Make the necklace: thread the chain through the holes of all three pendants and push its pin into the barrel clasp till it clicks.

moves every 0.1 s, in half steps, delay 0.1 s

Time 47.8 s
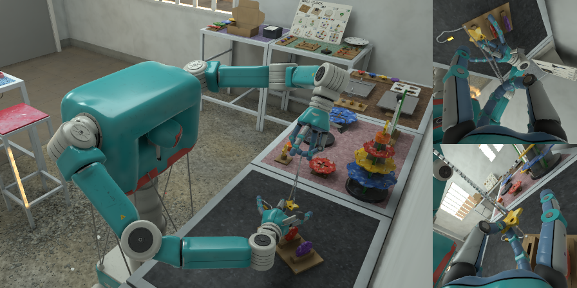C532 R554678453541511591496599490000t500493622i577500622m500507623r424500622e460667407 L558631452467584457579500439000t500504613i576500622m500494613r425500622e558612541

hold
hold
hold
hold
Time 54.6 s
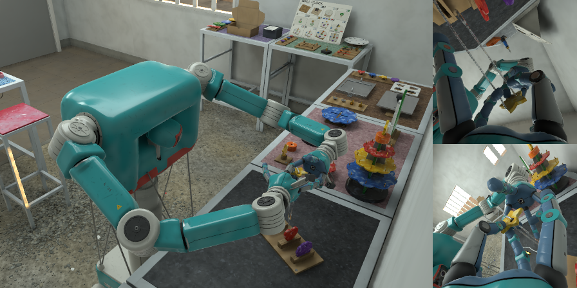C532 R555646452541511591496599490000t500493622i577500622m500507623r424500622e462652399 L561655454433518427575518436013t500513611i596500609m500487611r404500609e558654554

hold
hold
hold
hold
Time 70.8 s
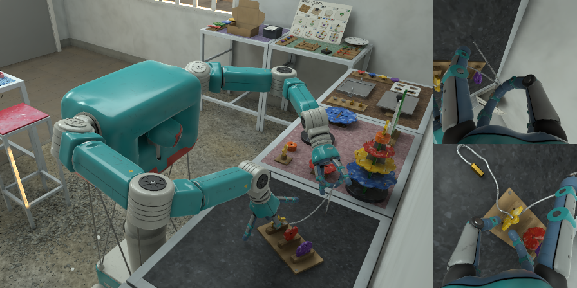C532 R545686448536591519546500411023t500482624i596500609m500518623r405500610e467627398 L589663458521564426596500527000t500504612i575500622m500495613r425500622e564627569

R492462479
R502470466501500498500
R515480453503500495500r498500498e485490486
R522488445501500494500e490502489
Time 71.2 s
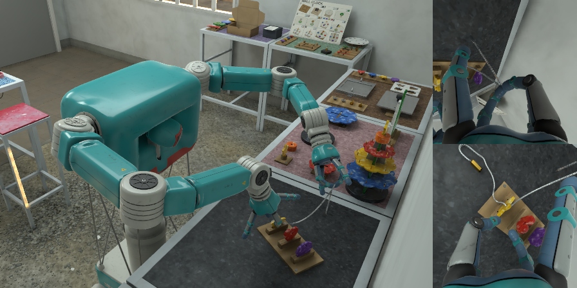C532 R546681441538590520546500411023t500482624i596500609m500518623r405500610e464624395 L589663458521564426596500527000t500504612i575500622m500495613r425500622e564627569

R520492456501500494500e493506493 Le502494497
R512496472
R506494487
hold
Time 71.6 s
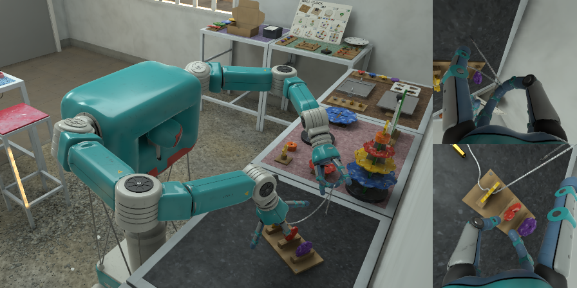C532 R550680434540589521546500411023t500482624i596500609m500518623r405500610e463625394 L588663458521564426596500527000t500504612i575500622m500495613r425500622e564626569

hold
hold
hold
hold
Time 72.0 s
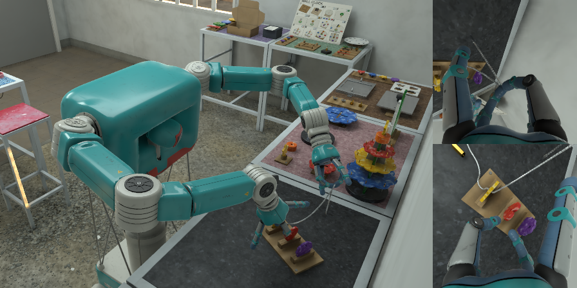C532 R550681434540589521546500411023t500482624i596500609m500518623r405500610e463625394 L589663458521564426596500527000t500504612i575500622m500495613r425500622e564626569

hold
hold
hold
hold
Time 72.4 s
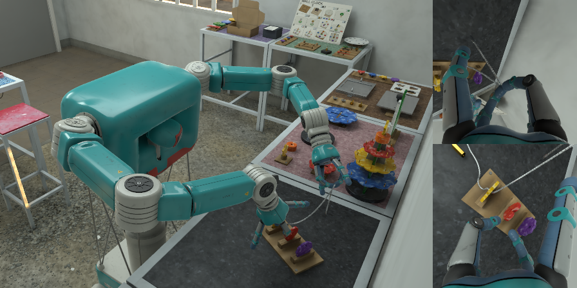C532 R550681434540589521546500411023t500482624i596500609m500518623r405500610e463625394 L589663458521564426596500527000t500504612i575500622m500495613r425500622e564627569

hold
hold
hold
hold
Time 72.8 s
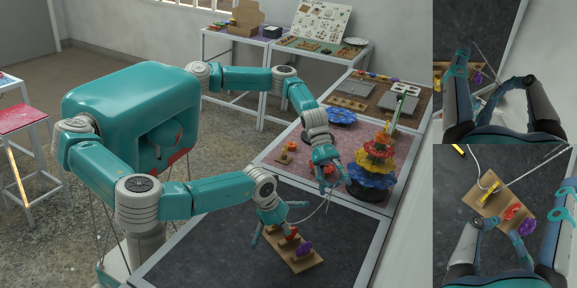C532 R550681434540589521546500411023t500482624i596500609m500518623r405500610e463625394 L589663458521564426596500527000t500504612i575500622m500495613r425500622e564627569

hold
hold
hold
hold
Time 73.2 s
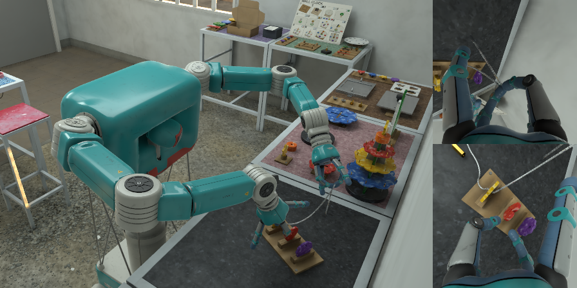C532 R550681434540589521546500411023t500482624i596500609m500518623r405500610e463625394 L589663458521564426596500527000t500504612i575500622m500495613r425500622e564627569

R502502501
R503508502
R507516504
R511522505
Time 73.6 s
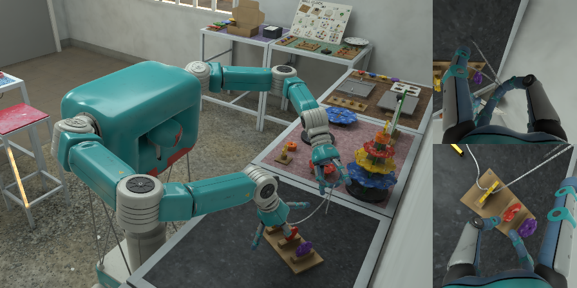C532 R551683435540589521546500411023t500482624i596500609m500518623r405500610e464626395 L589663458521564426596500527000t500504612i575500622m500495613r425500622e564627569

R513526506
R512524507
R510518506
R507510504
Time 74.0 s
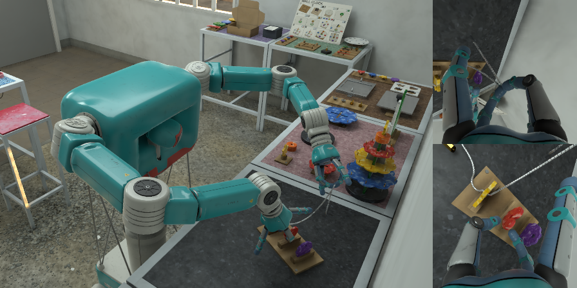C532 R554688436540589521546500411023t500482624i596500609m500518623r405500610e467630397 L589663458521564426596500527000t500504612i575500622m500495613r425500622e564627569

R502504501
hold
hold
R499496502t500505500m500496500r498500498
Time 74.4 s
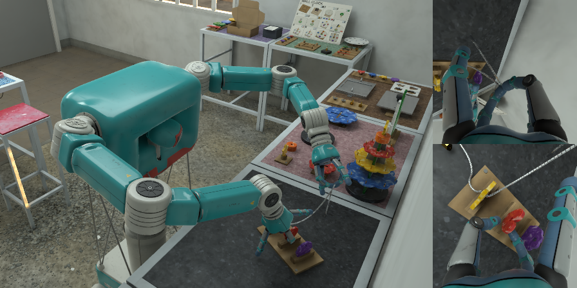C532 R554689436540589521546500411022t500482624i596500609m500518623r405500610e467630398 L589663458521564426596500527000t500504612i575500622m500495613r425500622e564626569

Rt500506500m500495500
Rt500506500m500495500
Rt500506500m500494500r498500498
Rt500506500m500494500
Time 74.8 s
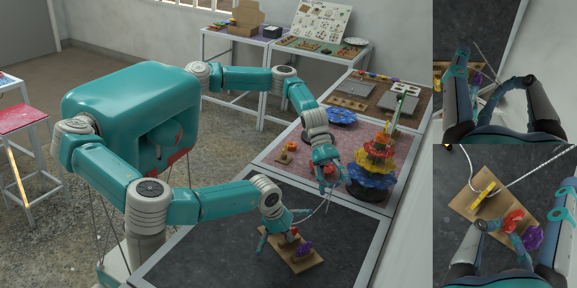C532 R554689436540589521546500411010t500489624i596500609m500512624r406500610e467630398 L589663458521564426596500527000t500504612i575500622m500495613r425500622e564627569

Rt500506499m500494499
Rt500506499m500494499
Rt500504498m500495497r498500498
Rt500509494i498500502m500486491r500500499
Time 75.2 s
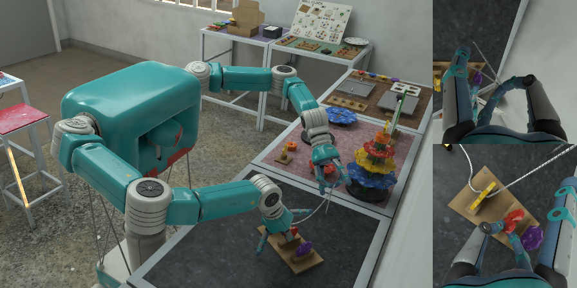C532 R554689436540589521546500411003t500493624i596500609m500509624r406500611e467630398 L589663458521564426596500527000t500504612i575500622m500495613r425500622e564627569

Rt500514490i495500504m500478485r503500502
Rt500515489i493500505m500477484r505500504
Rt500515490i495500504m500478485r504500503
Rt500514491i495500504r503500502
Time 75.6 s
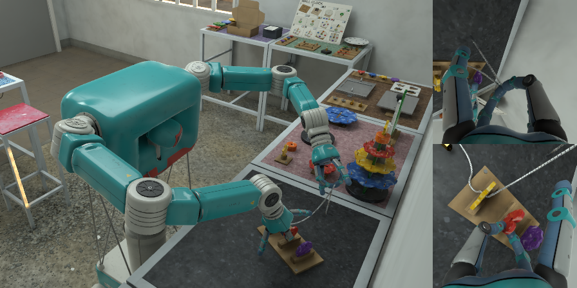C532 R554689436540589521546500411000t500494622i590500614m500508623r413500616e467630398 L589663458521564426596500527000t500504612i575500622m500495613r425500622e564627569

Ri494500504
hold
Ri495500503r499500499
R499492502i494500503 L497496501502502501500
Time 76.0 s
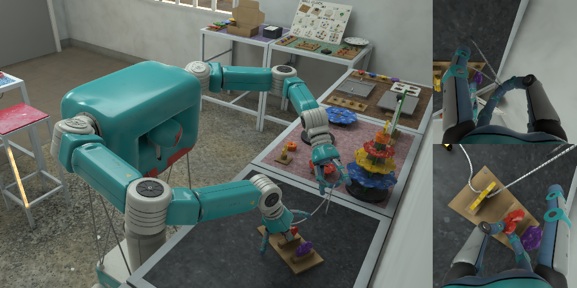C532 R554689436540589521546500411000t500494622i584500618m500508623r417500619e467630398 L589663458521564426596500527000t500504612i575500622m500495613r425500622e564627569

R499486502 L494494501503504499500
R498474499i495500503r497500498 L493490500503508499500
R498464499i495500502 L492488502503510499500
R499454502504502500500 L490484501503512499500
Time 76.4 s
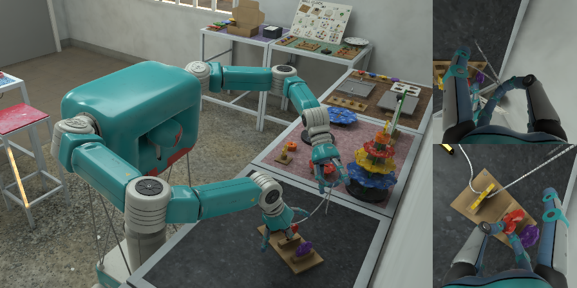C532 R554685436540589521546500411000t500494622i578500621m500508623r419500620e467628397 L587662458517566427598499522000t500504612i575500622m500495613r425500622e564626569

R499452502509504501500 L488484500506514499500
R498460499516508500500 L484482500508518498500
R497470501524510503500 L482480498507520500500
R497478501528512503500 L484478500507522500500
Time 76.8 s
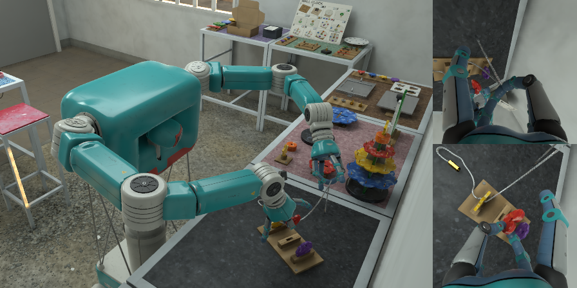C532 R554677436540587529542511410000t500494622i575500622m500508623r418500620e465627396 L584659458508569428600498509000t500503612i575500622m500495613r425500622e564624568

R497482501531514503500 L483478501508522498500
R497484501531516503500 L481478500508522498500
R497486501533514504500e486516489 L482478498509522501500
R499490502533514504500 L484480500509522501500
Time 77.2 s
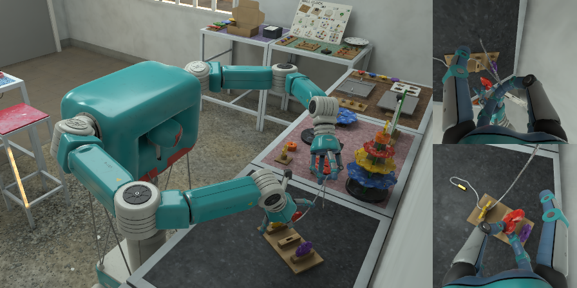C532 R554673437542579545531534411000t500494622i575500622m500508623r418500620e462631393 L580655458497573432600497492000t500503612i575500622m500495613r425500622e564622564

R499494502531516503500 L484480500508520498500
R496498502532516501500 L482478498508520498500
R495498504532514501500 L481478500507522500500
R496498502533514504500 L483478501507522500500
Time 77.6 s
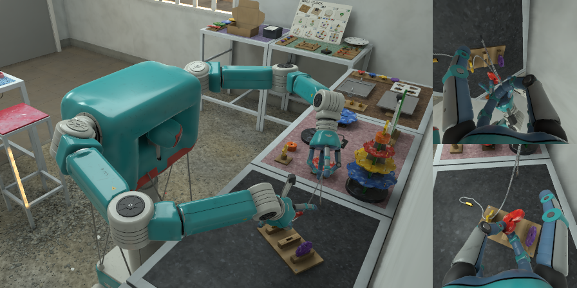C532 R554673437546567558520555419000t500494622i575500622m500508623r418500619e458637391 L577651458487578438597497476000t500503612i575500622m500495613r425500622e564621560

R498498503533514504500 L484480500508520498500
R496500502531514503500 L482480498510520499500
R496500502531514503500 L480478497509520501500
R496498502531514503500 L479478496507520500500
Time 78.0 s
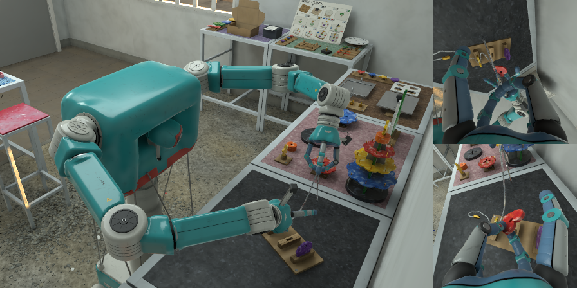C532 R554673438551554567510574433000t500494622i575500622m500508623r418500619e455645390 L573647458478581446592499461000t500503612i575500622m500495613r425500622e563618555

R497498505534514502500 L474478496506518499500
R495498504534516502500 L469480493506512499500
R495500504531516503500 L465480488504510498500
R496500502531514503500 L460478485503508499500
